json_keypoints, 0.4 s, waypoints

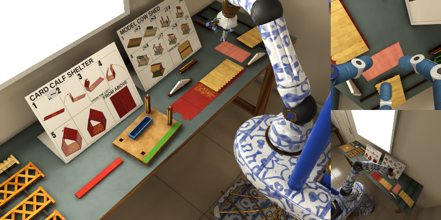R 566 -271 173, 24 -21 -95, 57 -76 31, 41, tips 0 -29 147, 25 14 146, -24 14 146. Base. Camera -171 923 1207, 45 -49 -75, -74 -67 0
{"arm": {"points": [537.3, -245.6, 286.8, 549.0, -247.2, 163.5, 583.8, -293.9, 182.6], "thumb": [0.0, -29.1, 146.5], "index": [24.8, 14.1, 146.1], "middle": [-24.4, 14.3, 146.1]}, "base": [0.0, 0.0, 0.000]}

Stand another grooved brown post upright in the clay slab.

{"arm": {"points": [598.5, -177.1, 250.7, 590.1, -172.9, 127.2, 644.5, -199.6, 137.9], "thumb": [0.0, -28.8, 146.5], "index": [25.0, 14.2, 146.2], "middle": [-24.7, 14.4, 146.2]}}
